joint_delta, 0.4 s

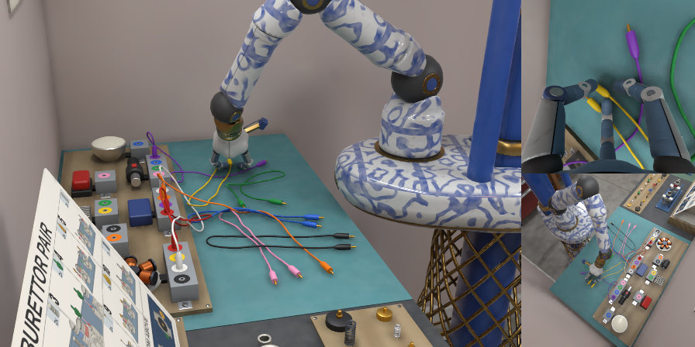R joints -27 47 -27 113 -35 33 -52, 480 -119 837, 1 -61 -79, -1 79 -61, 27, tips 0 -26 147, 17 7 146, -18 8 145. Torso joints 538. Base. Camera 351 1390 1476, 4 -91 -41, -100 -4 1

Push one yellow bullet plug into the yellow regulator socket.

R485501485517468469496517t500500500i504511500m495518503 B500500500
